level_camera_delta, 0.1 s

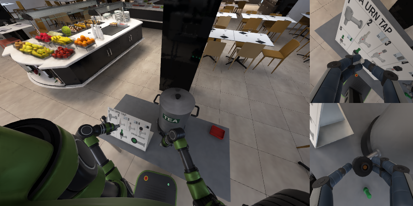R 79 823 295, -2 89 45, 68 -31 66, 46, tips 0 -31 145, 12 32 147, -12 31 147. L -298 712 334, 2 90 43, 94 -16 30, 0, tips 0 10 145, 12 -9 147, -12 -4 145. Base. Camera 991, 0 78 63, 100 0 0

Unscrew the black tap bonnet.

R499499500501566500502t500499501i500500500m500502500 L500500500500500500500t500496499i500508497m500500500 B500500500
